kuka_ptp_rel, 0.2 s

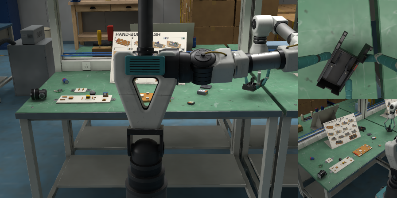R joints 134 84 -109 93 -87 101 -45, 496 -502 863, 0 0 -100, -59 -81 0, 66, tips 0 -44 199, 31 21 199, -31 21 199. Torso joints 180. Base. Camera -1121 -115 1398, 93 8 -35, 8 -100 -2

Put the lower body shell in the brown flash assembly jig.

PTP_REL {A1 0.04, A2 -2.83, A3 2.43, A4 4.46, A5 3.01, A6 1.51, A7 -3.22}
GRIP(51.4)
SET_index({index_x 1.3, index_y -0.2, index_z 0.0})
